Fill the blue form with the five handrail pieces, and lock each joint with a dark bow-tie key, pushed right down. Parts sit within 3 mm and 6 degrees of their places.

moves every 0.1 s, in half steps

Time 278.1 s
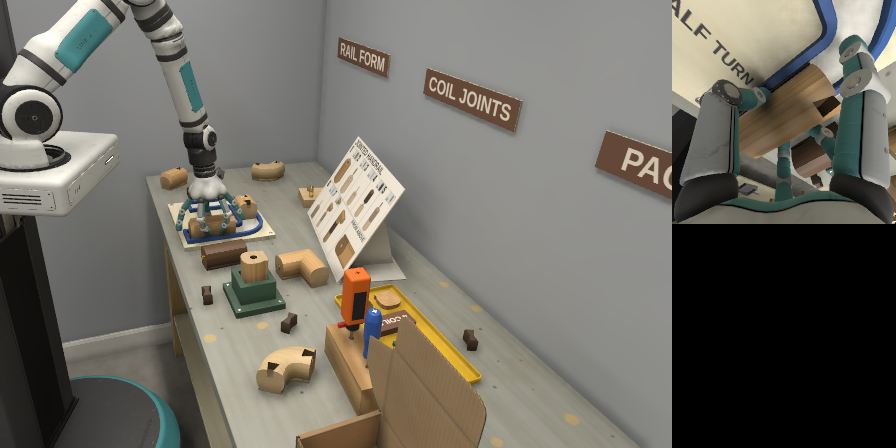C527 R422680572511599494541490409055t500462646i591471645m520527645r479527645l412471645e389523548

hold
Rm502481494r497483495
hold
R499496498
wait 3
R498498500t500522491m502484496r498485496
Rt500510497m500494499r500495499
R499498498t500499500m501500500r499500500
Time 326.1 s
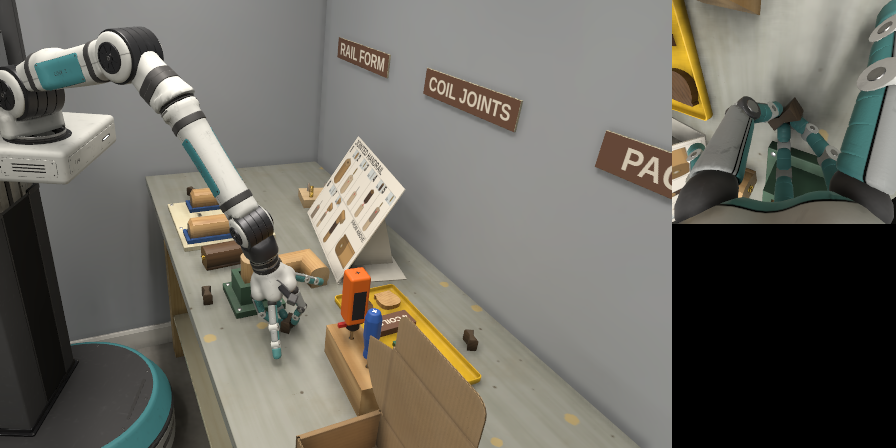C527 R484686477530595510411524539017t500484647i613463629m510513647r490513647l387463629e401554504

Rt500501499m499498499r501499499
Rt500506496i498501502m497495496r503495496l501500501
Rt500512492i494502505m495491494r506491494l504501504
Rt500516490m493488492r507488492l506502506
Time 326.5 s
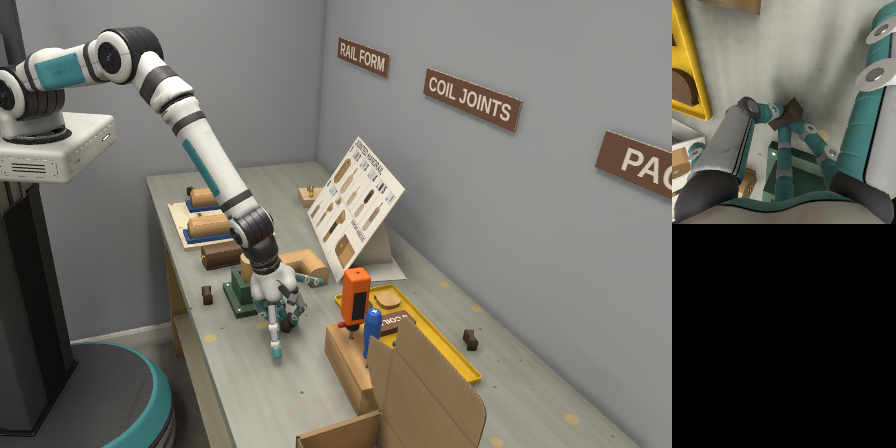C527 R484686477530595510411524539011t500485646i611464631m507511646r493512646l388463630e401554504

R498488500t500515491i494502505m494489493r506489493l507502506
R498472500t500514492i494502505l507503506
R497452503498496500500i494502505r504489494l506502505
R496436509496490499500i494502504l504502503
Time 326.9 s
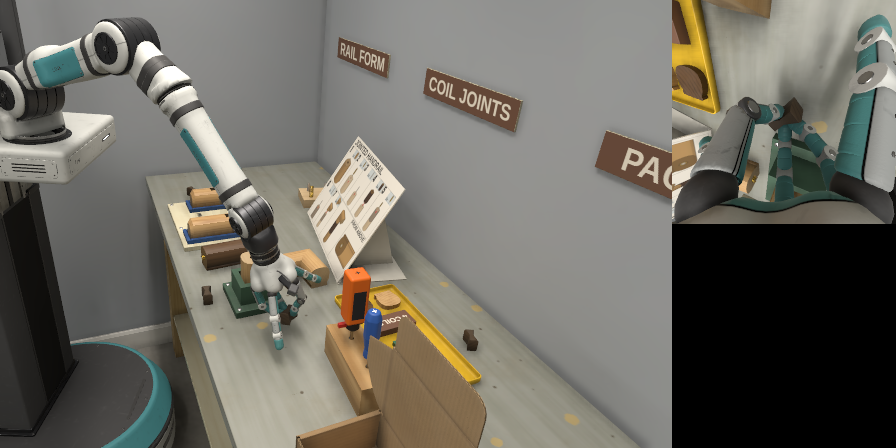C527 R483681477530595510411524538010t500487645i604466637m507511646r493511645l397467638e399550505

R494428517486474497500i494502504m495489493
R488434530475452494500i493502504
R486440540469438492500i493502504m495488493l502500501
R485444542467434493500i493502504l503501502
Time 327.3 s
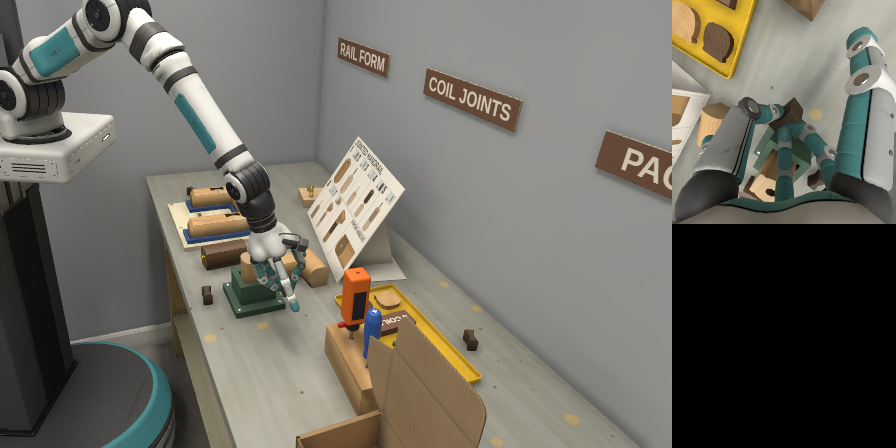C527 R481665484532595503406532496010t500487645i595469642m507511646r493511645l401468640e394536511

R485448542466432495500i493502504r503488493l503501502
R483450543466432497500
R482452547466432497500
R478456552467432500500
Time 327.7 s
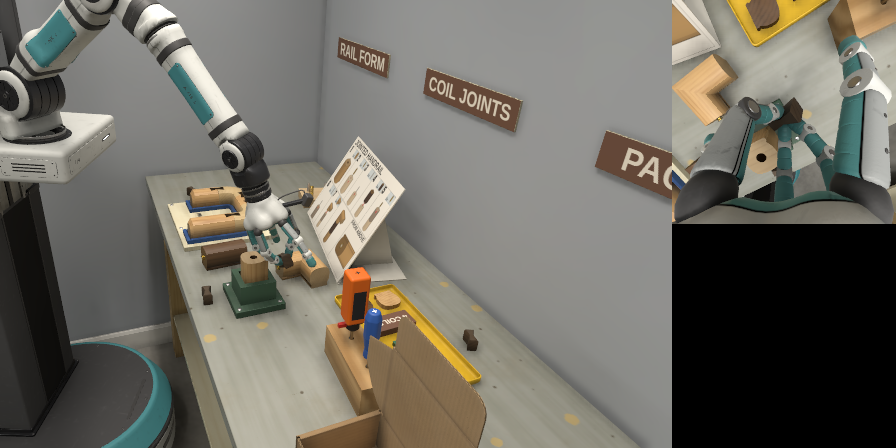C527 R478654494535593495423526441010t500486645i589471645m506510646r493511645l403469642e388525520

R475460556467432500500m496488493r503488494l501500500
R474462559469432500500
R471464565470432503500
R468468570472432503500m497488493l503501502
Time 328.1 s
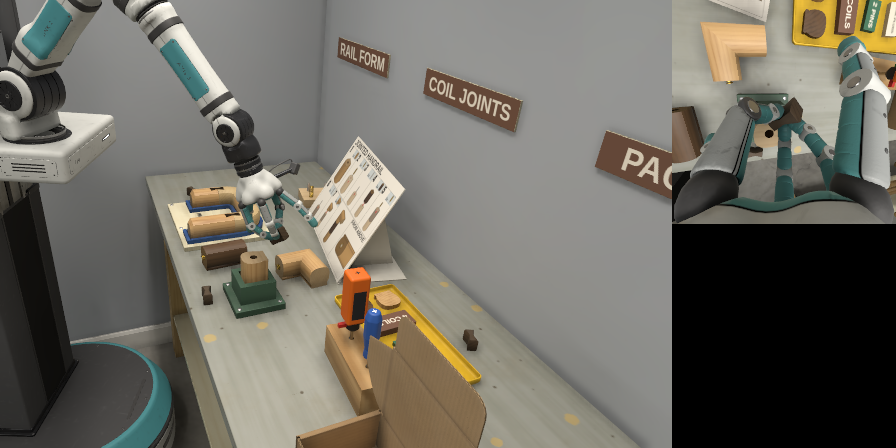C527 R472646508538592492465507407010t500486645i589471645m507510646r493511645l404469642e381516529

R464472575474432504500
R461474579474430504500
R460476583476430504500
R457480586477432502500r502488494
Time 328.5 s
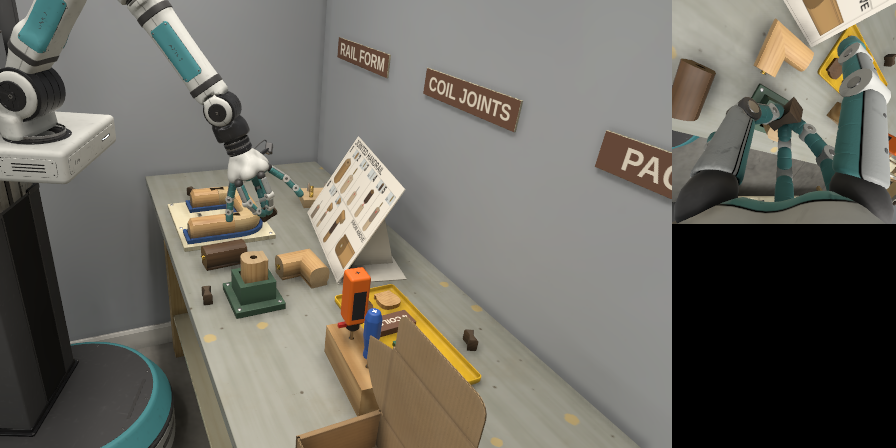C527 R464641526539592495517487402010t500486645i589471645m507510646r493511645l407470644e372509536

R457482586477432502500m497487493l499500499
R457484586479430503500
R457486586479430503500r501487493l500500499
R458486584479430503500l502500501
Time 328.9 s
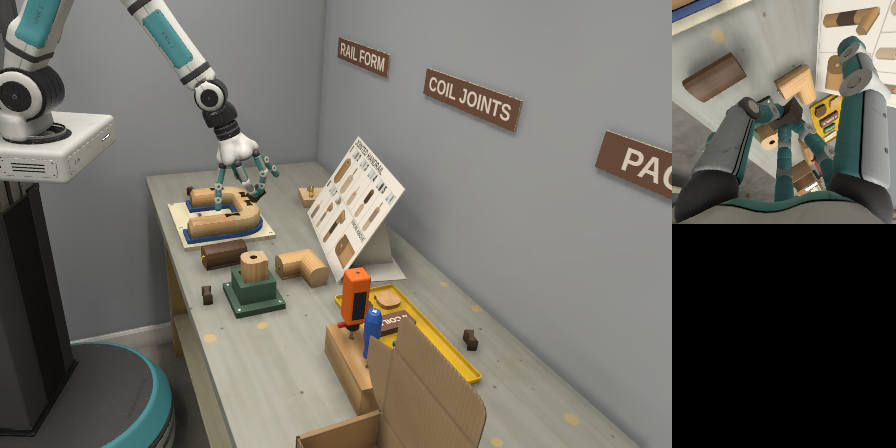C527 R455638546539592499564472429010t500486645i589471645m507510646r493511645l407470643e363504543

R458488584479430503500m498487493l503501501
R460490583479430501500r501487494l504501502
R461492581479430501500
R459494580479430501500
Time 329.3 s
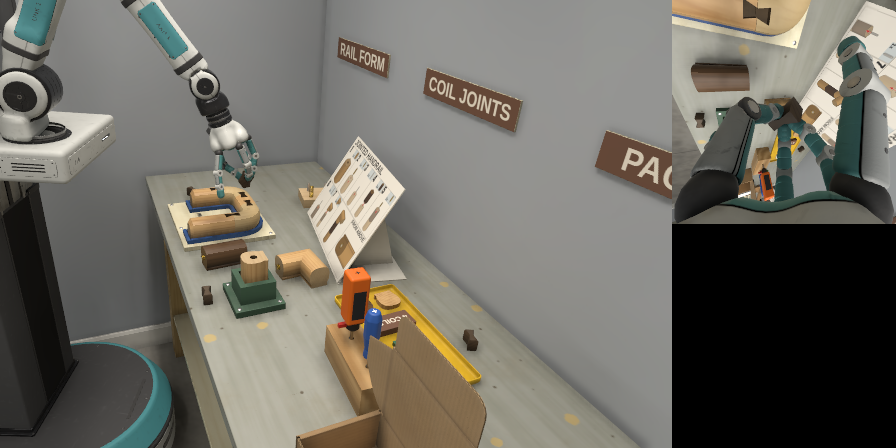C527 R446636564538593504591464478010t500486645i589471645m507510646r493510645l411471645e357502548

R457496580479430501500
R459498578480430499500
R460502576480430499500
R458506576479430501500
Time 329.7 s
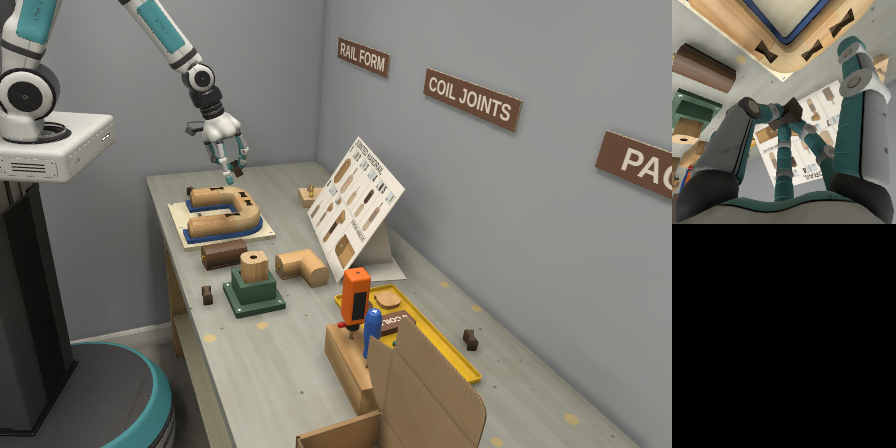C527 R437637582535593508587465533010t500486645i589471645m507510646r493510646l411471645e353501552

R460508576477430500500m499487493r500487493
R460510574476430498500
R458514574475430500500
R458516574475430500500
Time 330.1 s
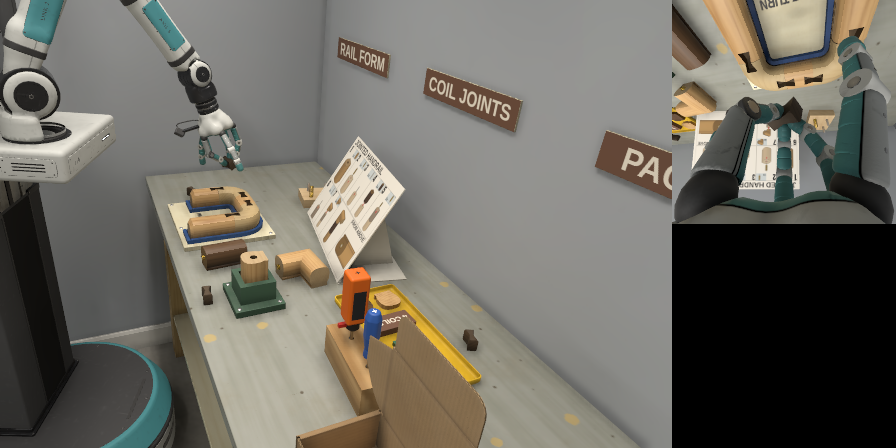C527 R428640599531595507556476579010t500486646i589471645m507510646r493510645l411471645e353502558

R461518573473430501500r499487494
R461520571473430501500
R459524570474432504500
R460526568474432504500
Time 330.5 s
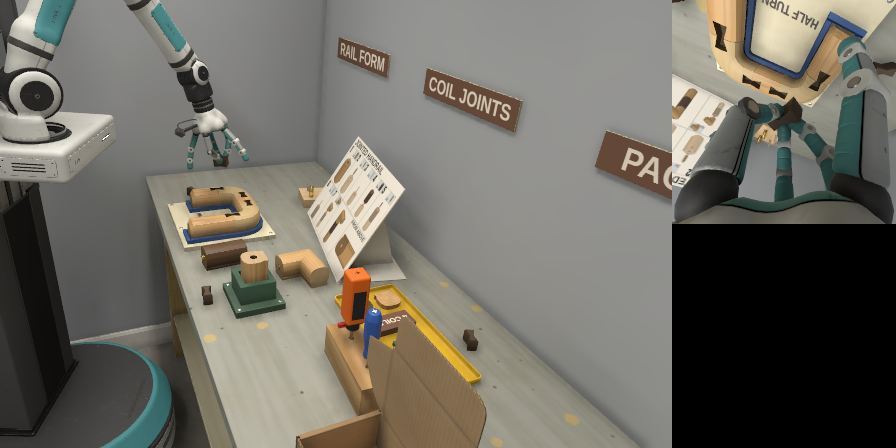C527 R421644613527596503513494599010t500486646i589471645m507510646r493510645l411471645e355505568

R465526565476434504500
R466528559478442505500
R472534546483454504500t500515491m500487494r498487494
R482544530489468503500
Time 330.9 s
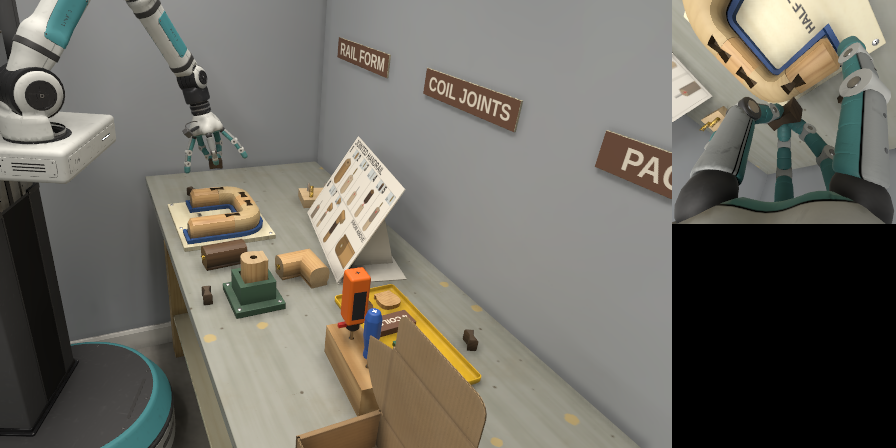C527 R413652627524597497467511594010t500486645i589471645m507510646r493510645l411471645e358510579

R490548514496482501500
R495544503
R499532498
R499514498
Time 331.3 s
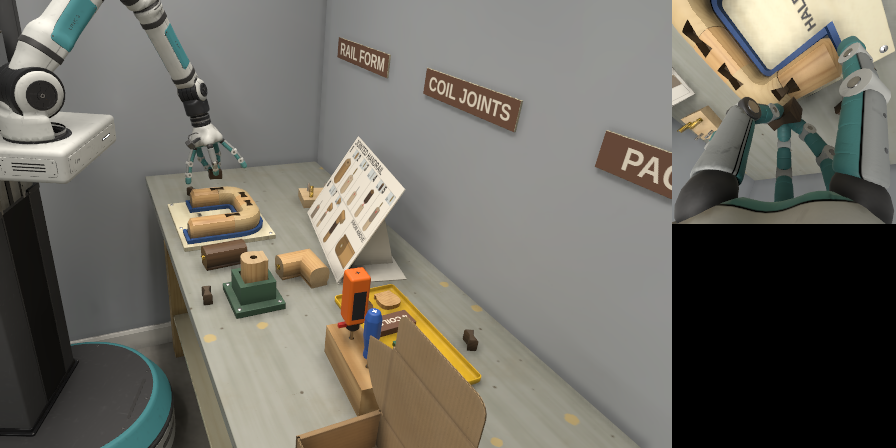C527 R412661629524597497462512592010t500486645i589471645m507510646r493510645l411471645e361516586

hold
hold
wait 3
Rm501487494r497487495
R499498496
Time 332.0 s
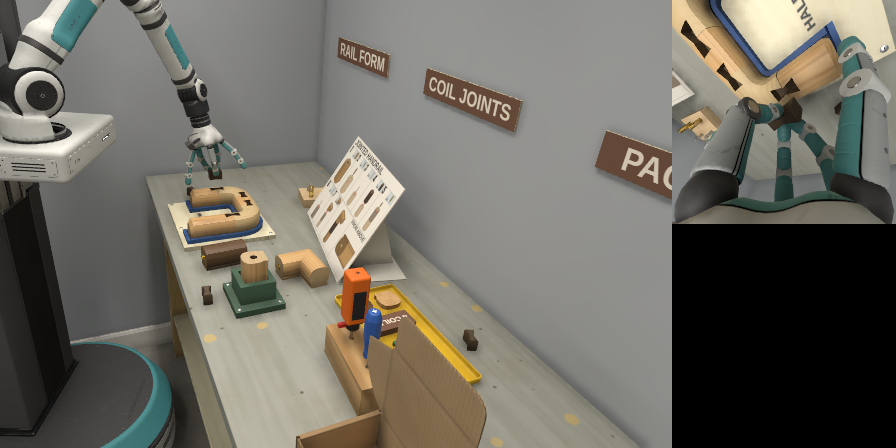C527 R412661629524597497462512592010t500486645i589471645m507510646r493510645l411471645e362516586

hold
hold
hold
R503508488503498503500
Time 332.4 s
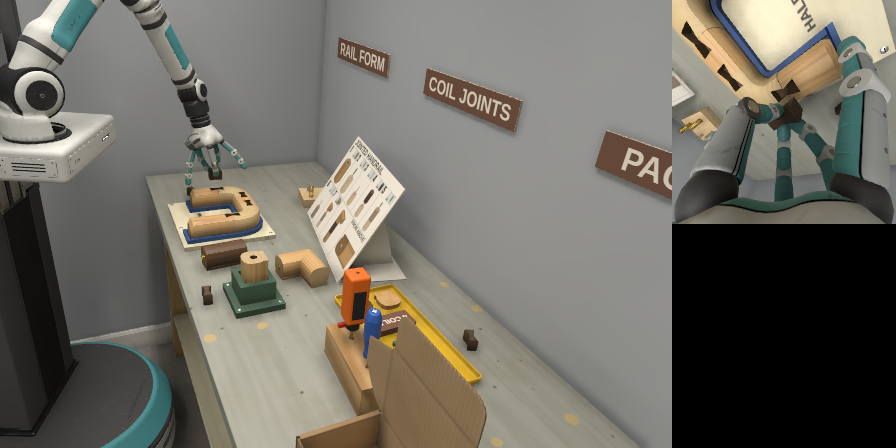C527 R413661628524597498462512592010t500486646i589471645m507510646r492510646l411471645e362516586

R507516479505498503500
R507520479503498503500
R505518487
R501518494502500500500
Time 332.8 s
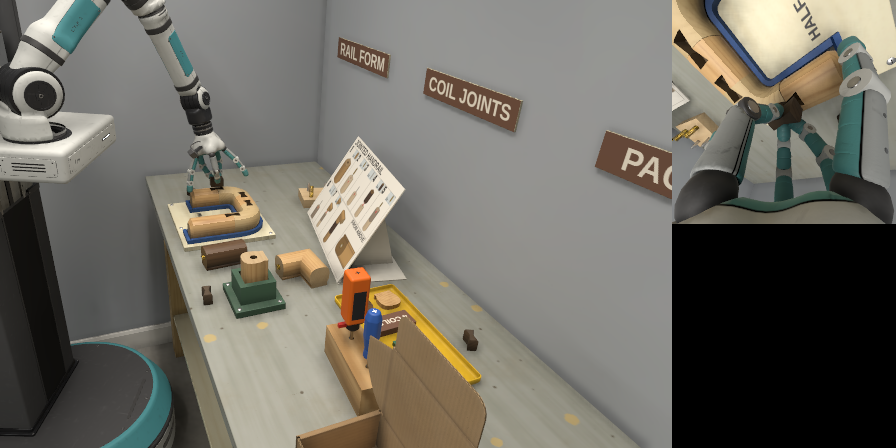C527 R414666625522598500461509591010t500486646i589471645m507510646r492510646l411471645e365517585

R499518498
R499514498
R499510498
R497514497m502487495r497487495
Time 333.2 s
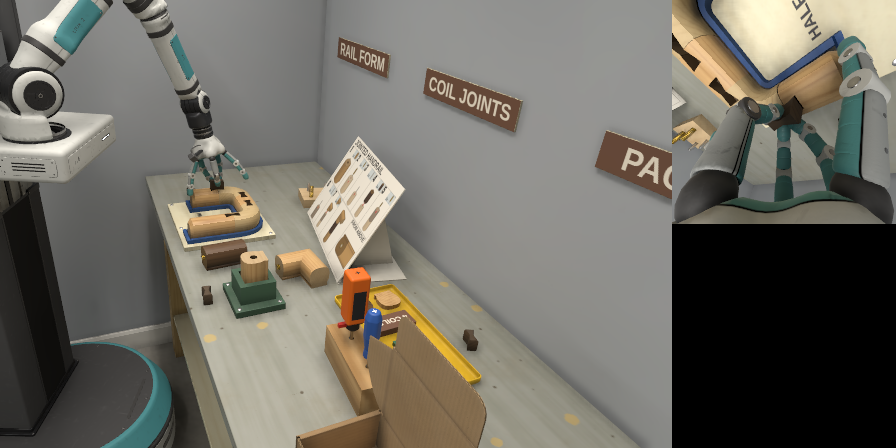C527 R414669625522598501461508592010t500486645i589471645m507510645r492510646l411471645e366519587

R499516498
R499514496
hold
R498512493
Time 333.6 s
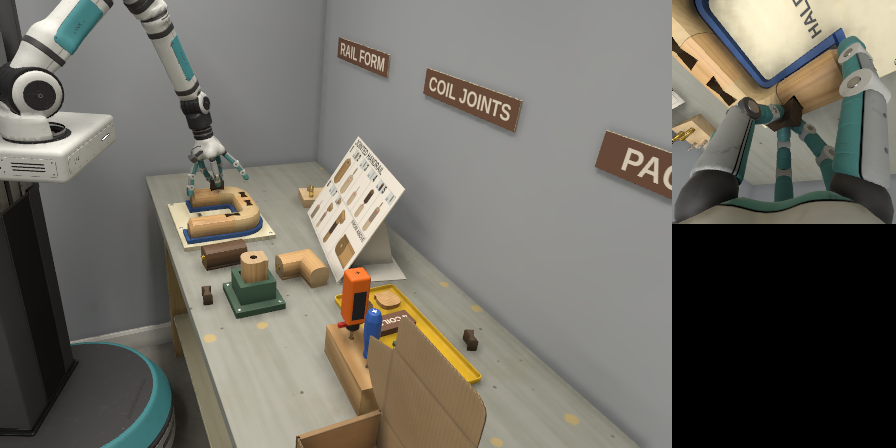C527 R414669626522598501461508592010t500487645i589471645m507510646r492511646l411471645e367520587

hold
hold
Rm503486494r498486494
hold
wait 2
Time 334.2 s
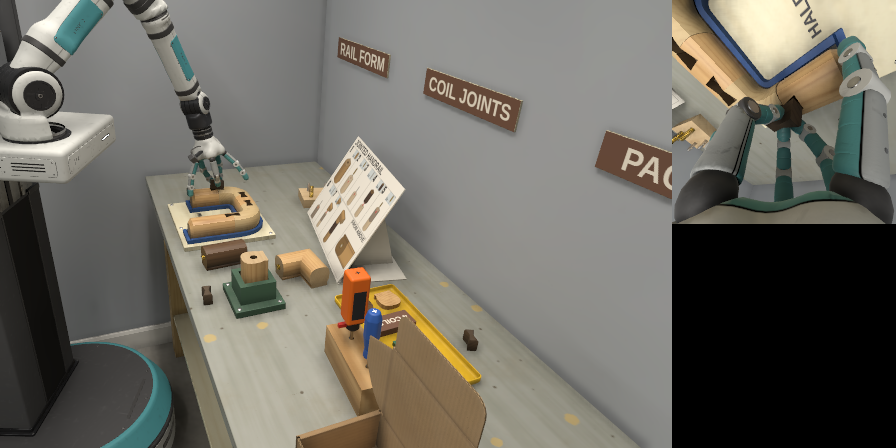C527 R414669626522598501461508592010t500487644i589471645m507511646r492511646l411471645e367520587

R498490491
R498472491
R499472496
R498484500
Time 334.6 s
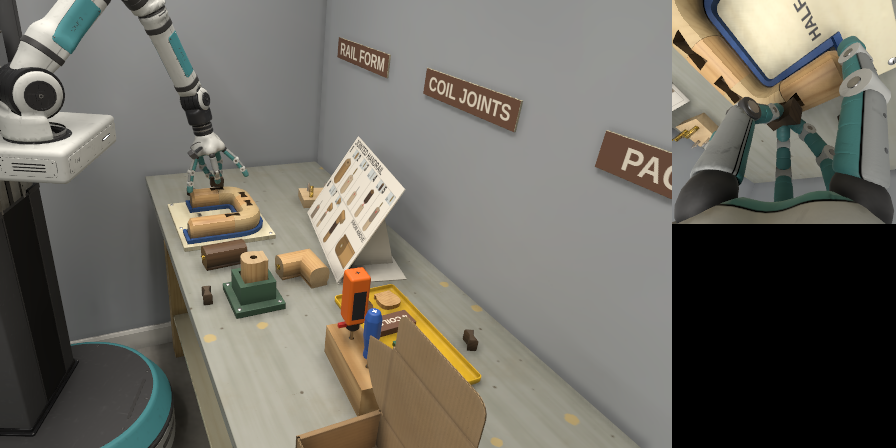C527 R414666625522598500461508592010t500486646i589471645m507510646r492510646l411471645e365517585

hold
hold
hold
R499500498509498496500m504487495
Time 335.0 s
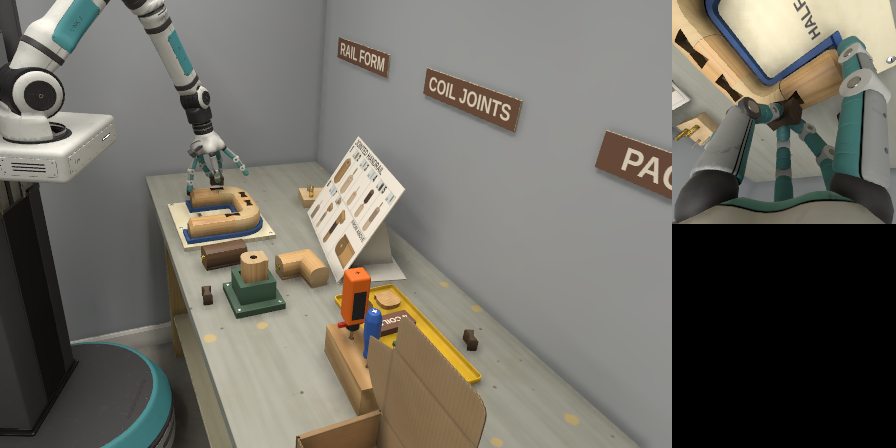C527 R414665625522598500461508592010t500486646i589471645m507510646r492510646l411471645e365517585

R497502497516494494500
R495502497516494496500
R497502497511498499500
R498508500504500499500
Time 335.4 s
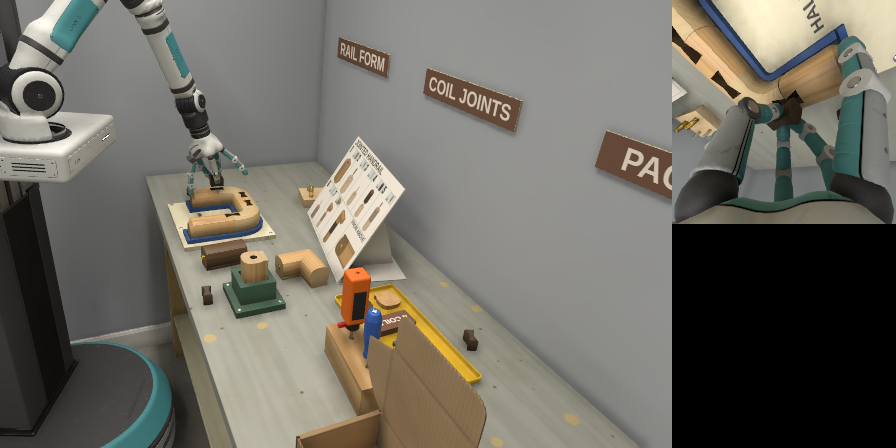C527 R414666625524596511458500591010t500486646i589471645m507509646r492510646l411471645e365516583

R498516500
R498514500
R499510498
R499508498
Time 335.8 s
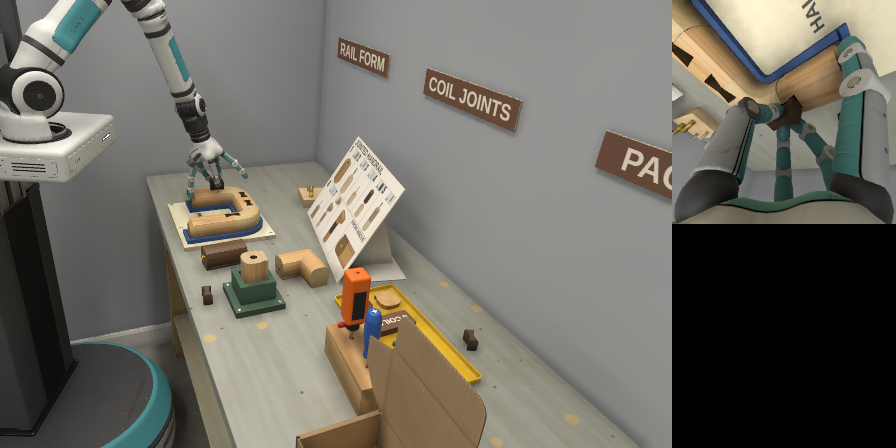C527 R414669625524596511458500591010t500486646i589471645m507509646r492510646l411471645e367518584

R499510498
hold
hold
hold
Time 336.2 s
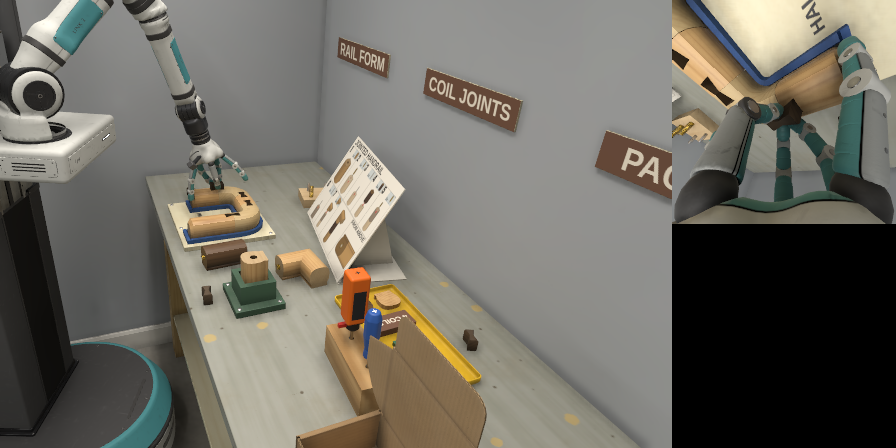C527 R414671625524596511458500591010t500486646i589471645m507509646r492510646l411471645e367519585

Rt500508496m500495498r500495498
Rt500499500m500499500r500499500
Rm501500500r499500500
Rm501500500r499501500
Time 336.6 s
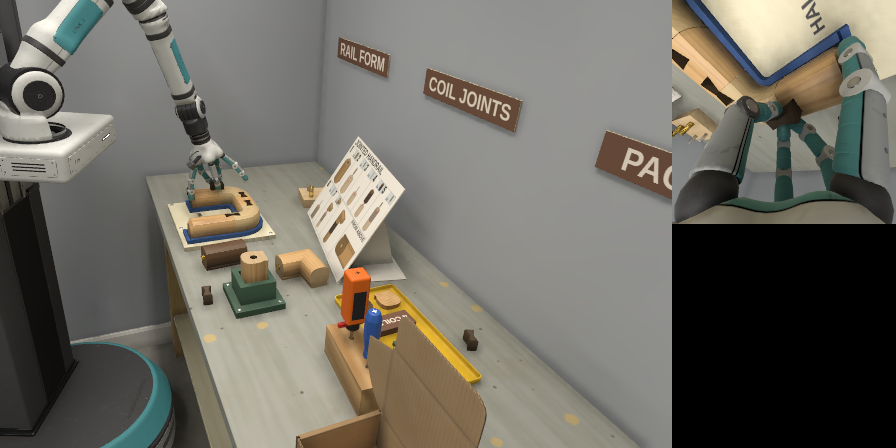C527 R414671625524596511458500591012t500483647i589471645m507510646r492511646l411471645e367519585

Rt500500499m502501500
Rr499501500
Rt500496500i502500499m504504500r496504500l498500499
Rt500494500i512496493m506507500r495506500l488496493
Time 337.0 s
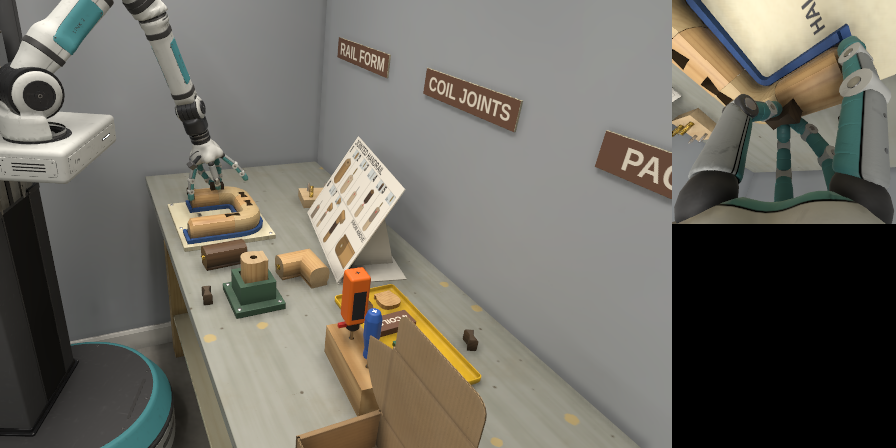C527 R414671625524596511458500591016t500482646i589471645m509512646r491512646l411471645e367519585

Ri518494489m505506500l482494489
Rt500498501i518494488m503504501r498503501l482494488
R498492500m501501501l488496491
R496478499i506498495l492498494
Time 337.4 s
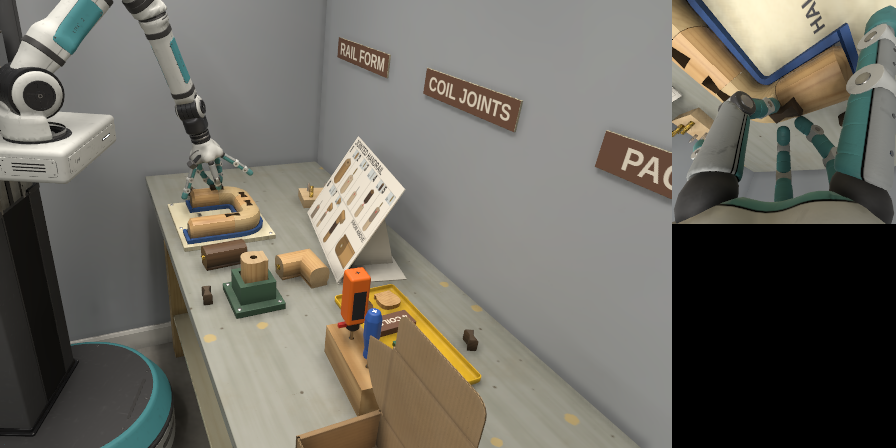C527 R414670625524596511458500591028t500478647i608465634m513518647r487517646l392465634e367518585

R495474505t500501500i504499496
R490480516i503499497l497499497
R489494520i503499497
R492510515
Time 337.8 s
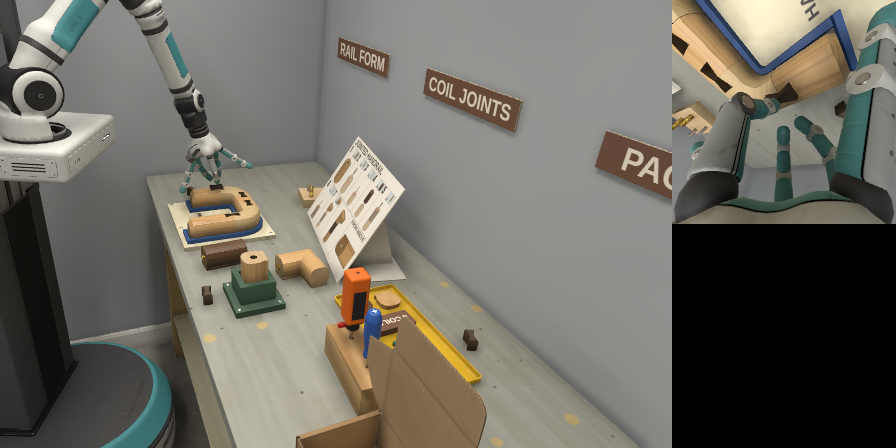C527 R412667629525596511458500591027t500478647i610464632m513517647r487517647l390464632e364517585

R494514507l497499497
Ri503499497
R498504500
hold
hold
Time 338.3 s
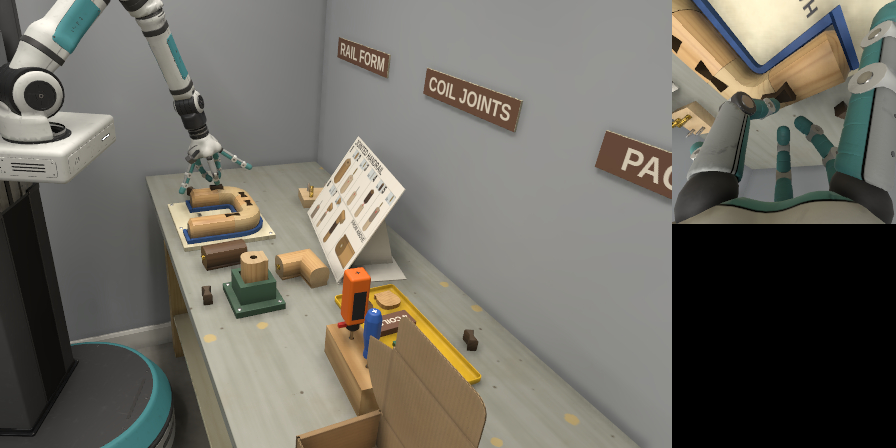C527 R412668630525596511458501591027t500478647i611464631m513517647r487517647l389464631e365518586

R495486497t500496500m502503500r499503500
R489468495
R480446499506500501500
R471436509507500504500t500499500
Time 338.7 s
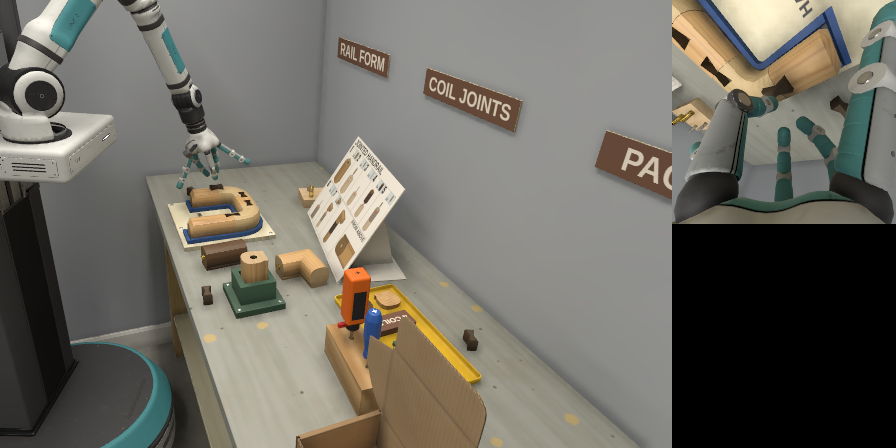C527 R410662630524596512458499591033t500475647i611464631m515520647r486519647l389464631e361513582

R459458541512502511500r499501500
R448488573514502516500
R452508583511502521500
R457518578507502529500
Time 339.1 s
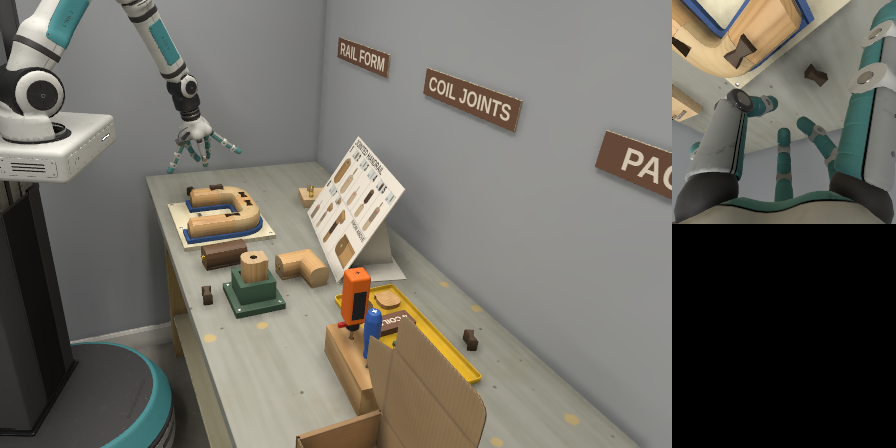C527 R400657643514597520460487591035t500474647i611464631m515520647r485520647l389464631e357512584

R463526571504502532500
R471538557505500530500
R482548539504500524500
R490548522503500513500
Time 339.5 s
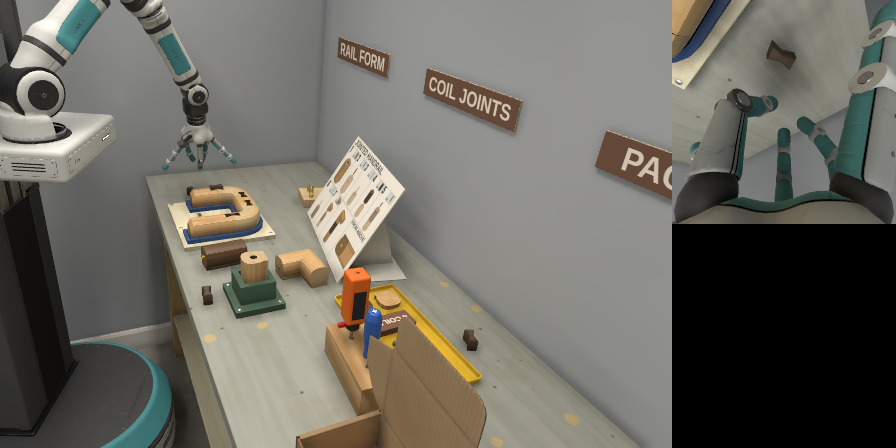C527 R393665656494597522465477591035t500474647i611464631m515520647r485520647l389464631e362522593

R495538511501500504500
R497520503
R496508499
hold
